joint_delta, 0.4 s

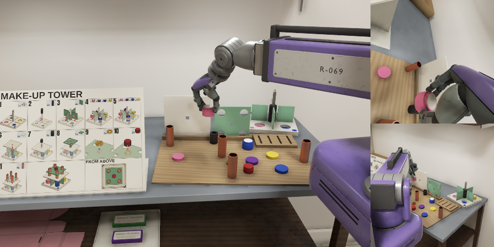R joints -35 88 10 -16 -49 -6, 569 317 181, 22 -26 -94, 76 65 0, 33, tips 15 21 122, 25 68 123, 7 68 123, -8 28 65, -17 31 57. Torso joints 695. Base. Camera -376 524 538, 91 -13 -39, -14 -99 -1

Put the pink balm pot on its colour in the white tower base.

R633510515593515351485t502521495i498489498m499490496r500501497l500500501
